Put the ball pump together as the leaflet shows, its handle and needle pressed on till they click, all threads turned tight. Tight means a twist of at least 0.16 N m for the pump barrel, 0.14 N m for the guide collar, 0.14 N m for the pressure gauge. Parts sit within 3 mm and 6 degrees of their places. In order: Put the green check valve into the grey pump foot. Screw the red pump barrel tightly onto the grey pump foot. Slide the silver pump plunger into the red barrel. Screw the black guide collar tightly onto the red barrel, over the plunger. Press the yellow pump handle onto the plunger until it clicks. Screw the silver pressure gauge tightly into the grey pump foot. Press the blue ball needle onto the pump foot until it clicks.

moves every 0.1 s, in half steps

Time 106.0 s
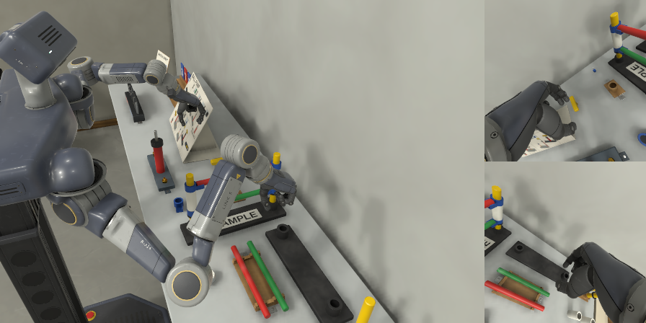C536 R521668432500600500593500537017t515524624i515570625m506544574r490540566l478539559e471670372 L450677558499600499410499457046t515484624i524423625m506423625r490460566l478461560e352636572

L502508506500474500500
L515538509500470500500
L523552512502466500500e549508509
L525554514502464500500e556508508
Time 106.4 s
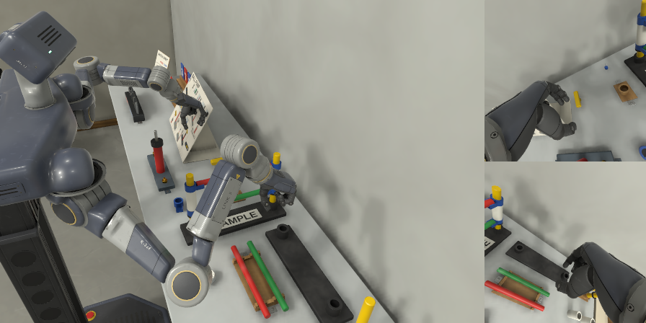C536 R522668432500600500593500537017t515524624i515570625m506544574r490540566l478539559e471670372 L452684560499600500422499438046t515484624i524423625m506423625r490460566l478461560e358636573

L525554514500464500500e560518506
L523554512500464500500e560524504
L523552514502464500500
L525552516502464500500
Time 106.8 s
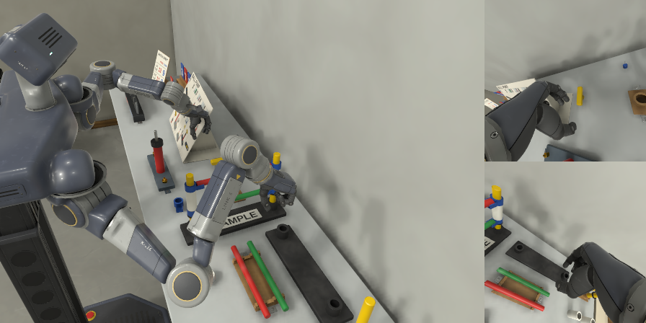C536 R521668432500600500593500538017t515524624i515570625m506544574r490540566l478539559e471670372 L458696563499600500442499419046t515484624i524423625m506423625r490460566l478461560e371641574

L527552518500464500500
L525554518500464500500
L523552520502464500500e557528488
L523552522502464500500e555524486
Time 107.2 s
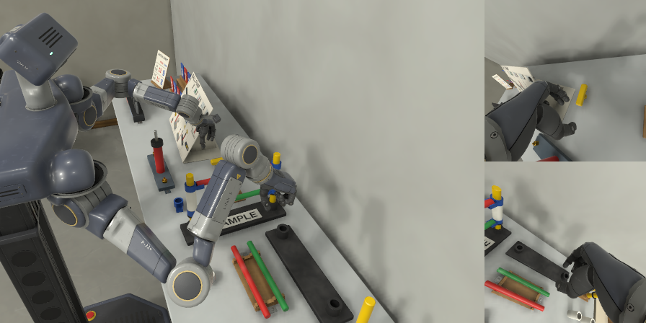C536 R522668432500600500593500537017t515524624i515570625m506544574r490540566l478539559e471670372 L464706567499600499463499407046t515484624i524423625m506423625r490460566l478461560e383648573

L524550524500464498500
L524550526500464498500
L522548530502464500500
L522546532502464500500
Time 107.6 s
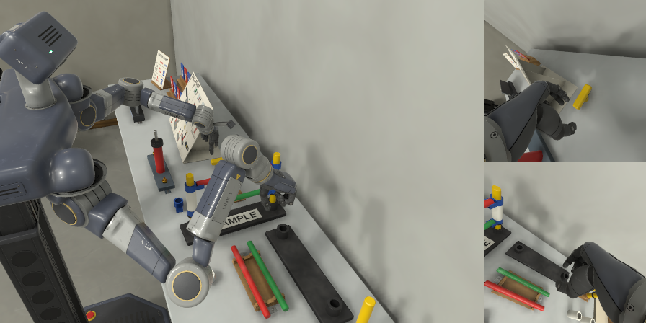C536 R522668432500600500593500537017t515524624i515570625m506544574r490540566l478539559e471670372 L470719574499600500494499400046t515484624i524423625m506423625r490460566l478461560e394655568

L522544534500464500500
L520542537500464500500
L517538543502464500500e548512469
L515532547502466498500
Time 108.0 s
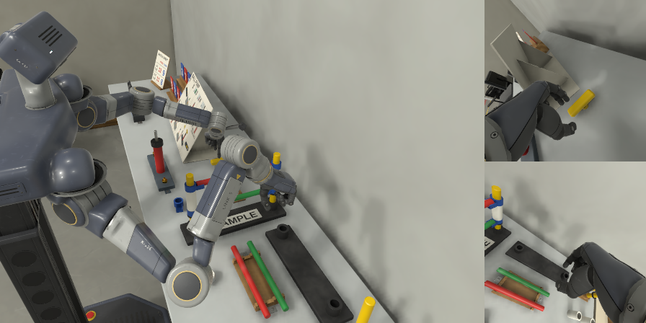C536 R522668432500600500593500537017t515524624i515570625m506544574r490540566l478539559e471670372 L475729582498600499521500402046t515484624i524423625m506423625r490460566l478461560e404660562

L509526543502470498500
L504522534500478500500
L501524518500488500500
L498528506
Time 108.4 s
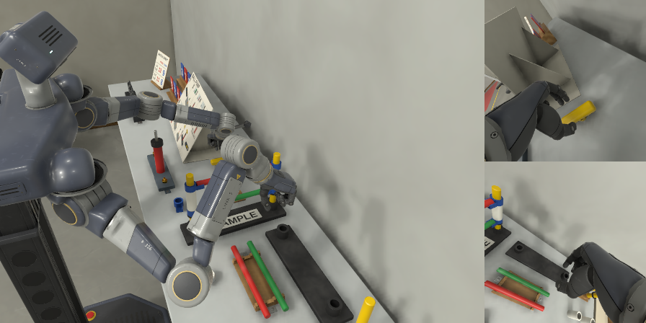C536 R522668432500600500593500537017t515524624i515570625m506544574r490540566l478539559e471670372 L476735590499600499538500407046t515484624i524423625m506423625r490460566l478461560e411662557

L496518500
hold
hold
hold
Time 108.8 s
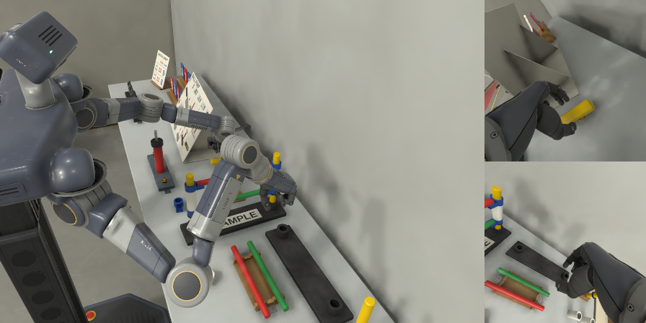C536 R522668432500600500593500537017t515524624i515570625m506544574r490540566l478539559e471670372 L476737590499600499538500407046t515484624i524423625m506423625r490460566l478461560e412663556

L502514500
L504530502500498500500
L502536502
L498530500
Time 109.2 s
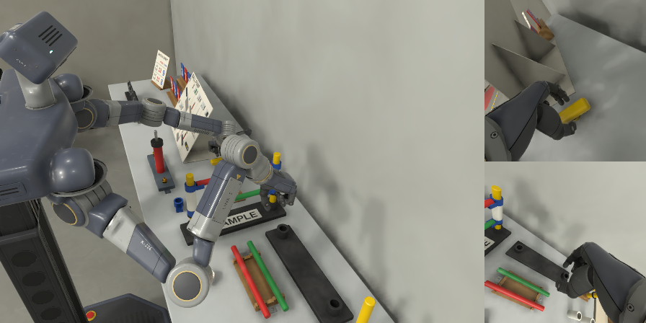C536 R522668432500600500593500537017t515524624i515570625m506544574r490540566l478539559e471670372 L477743591499600499539500408046t515484624i524423625m506423625r490460566l478461560e414666553

L498518498
hold
hold
Lt500496500i500504500m500504500
Lt500495500i500505500
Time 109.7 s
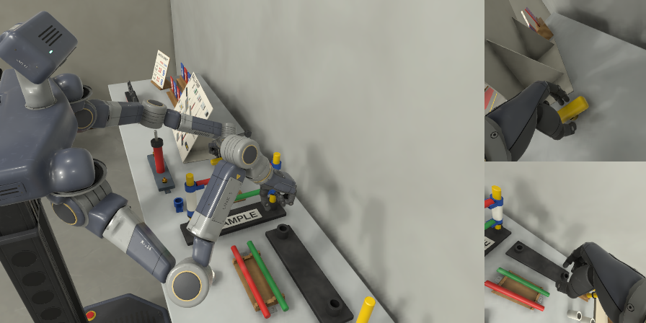C536 R522668432500600500593500537017t515524624i515570625m506544574r490540566l478539559e471670372 L477745590499600499539500408044t515483624i524424625m506424625r490460566l478461560e415667551

Lt500495500i500505500m500505500
Lt500496500i500505500m500504500
Lt500496500i500505500m500504500
Li500505500m500504500
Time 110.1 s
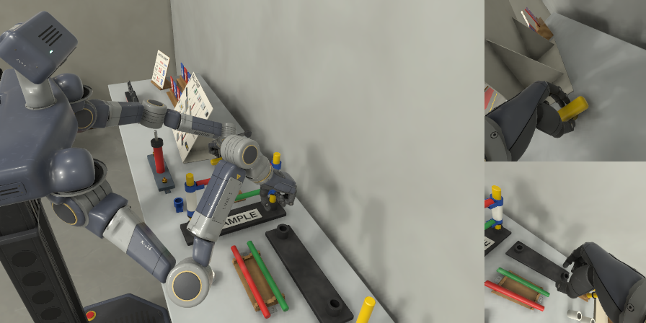C536 R522668432500600500593500537017t515524624i515570625m506544574r490540566l478539559e471670372 L477745590499600499539500408033t515478624i524430625m506429625r490460566l478461560e415667552

Lt500496500i500505500m500504500
Lt500496500i500505500m500504500
Lt500496500i500505500m500504500
Lt500501500i500499500m500505500
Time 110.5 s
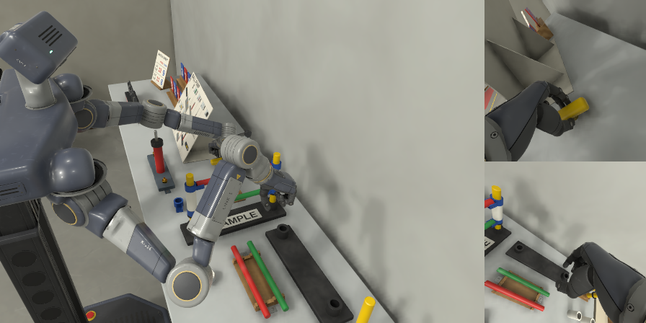C536 R522668432500600500593500537017t515524624i515570625m506544574r490540566l478539559e471670372 L477745590499600499539500408025t515475625i524435626m506434625r490460566l478461560e415667552

Lt500494499i499503499m500502499
Lt501482495i499508497m500506497r500500497l501500498
Lt502472491i498513496m499510496
Lt503471490i498514496m499512495r500500497l501500497
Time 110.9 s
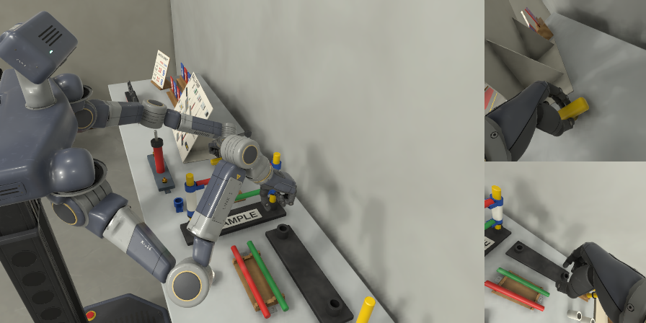C536 R522668432500600500593500537017t515524624i515570625m506544574r490540566l478539559e471670372 L477745590499600499539500408023t515473624i524436625m506435625r490460564l479461558e415667551

Li498515495m499513495r500500497
Lr500500497l501500497
Lr500500497
Lr500500497l500500498
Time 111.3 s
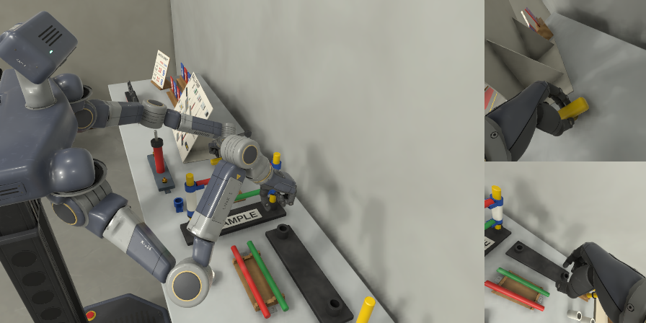C536 R522668432500600500593500537017t515524624i515570625m506544574r490540566l478539559e471670372 L477745590499600499539500408022t515473624i524436625m506435625r490460561l479461555e415667552

Ll500500498
L496496498r500499497l500500498
L498482498
L502468494500502500500
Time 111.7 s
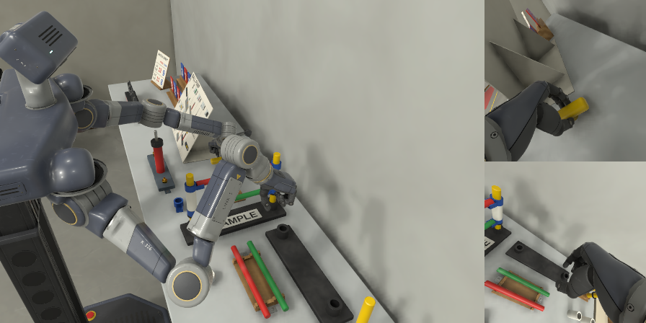C536 R522668432500600500593500537017t515524624i515570625m506544574r490540566l478539559e471670372 L477744590499600499538500408022t515473624i524436625m506435625r490459557l479461553e414666552

L514462477500512500500r499499499l500499499e499482510
L527458456500522500500e501476510
L532444440500528500500e499470512
L530430436500532500500r500499499l500499499
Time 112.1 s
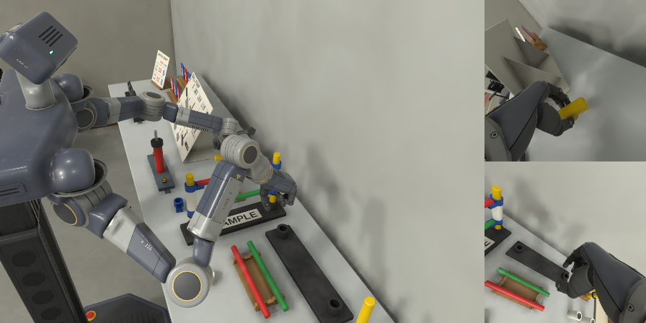C536 R522668432500600500593500537017t515524624i515570625m506544574r490540566l478539559e471670372 L484732580499600500522500402022t515473624i524436625m506435625r490458557l478460552e414661555

L518416443500534500500
L499408454498536500500
L478404472498536500500e457454541
L461406487500534500500e443450544
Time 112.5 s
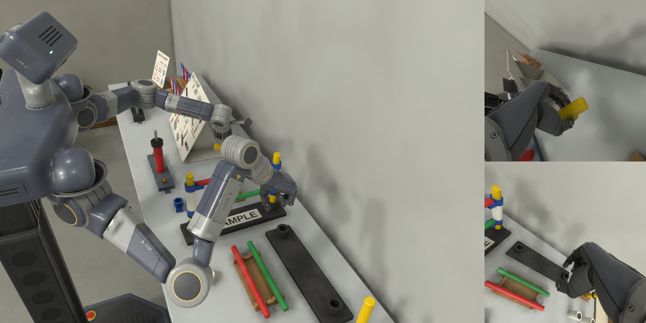C536 R522668432500600500593500538017t515524624i515570625m506544574r490540566l478539559e471670372 L484715572499600500498500400022t515473624i524436625m506435625r490458556l478459551e407652563

L446410500500534500500e425452545
L437414510498536500500e411458542
L431422517498536500500e403458536
L426428521498534500500
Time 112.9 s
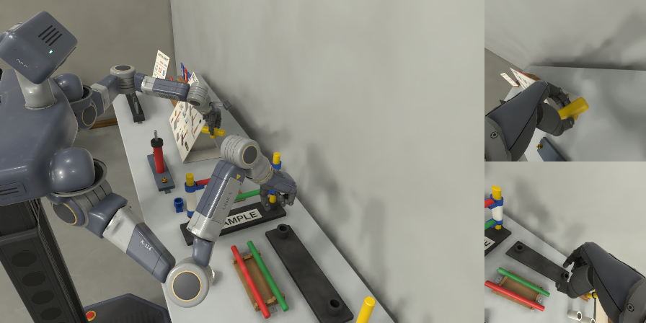C536 R522668432500600500593500538017t515524624i515570625m506544574r490540566l478539559e471670372 L468694574499600500468500405022t515473624i524436625m506435625r490458556l478459551e388642572

L420432525498534500500
L418436526498536500500
L416440526500536500500e384476496
L414444526500534500500
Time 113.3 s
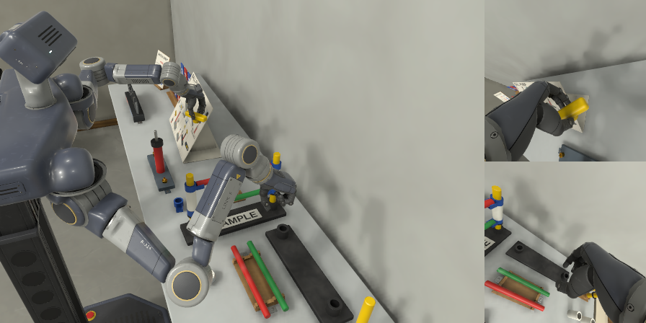C536 R521668432500600500593500537017t515524624i515570625m506544574r490540566l478539559e471670372 L453682579500600500447500415022t515473624i524436625m506435625r490458556l478459551e361637574

L410448526500534502500
L408452524500536502500
Re500500500 L404458520498536500500e393510459
L401466513498534500500e399516451
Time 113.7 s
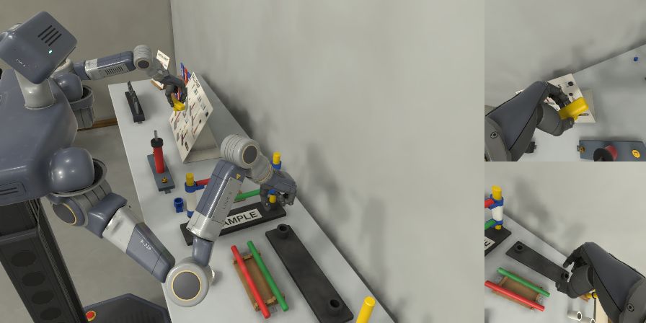C536 R522668432500600500593500538017t515524624i515570625m506544574r490540566l478539559e471670372 L433672585499600500427499432022t515473624i524436625m506435625r490458556l478459551e336637567

L402478499500534500500e409526446
L409492482500534500500e427554447
L431514457500532500500e461590457
L456532439500530502500e488606467
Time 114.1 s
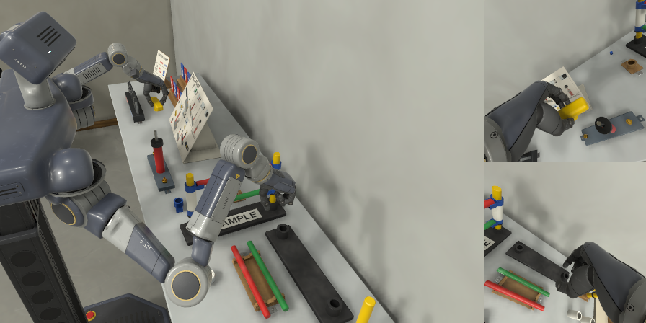C536 R521667432500600500593500537017t515524624i515570625m506544574r490540566l478539559e471670372 L413671579500600500411500455022t515473624i524436625m506435625r490458556l478459551e320649555

L478538440500522502500e504594474
L493536453500512502500e513574483
L500536474500506502500e517560487
L499534490e517548487
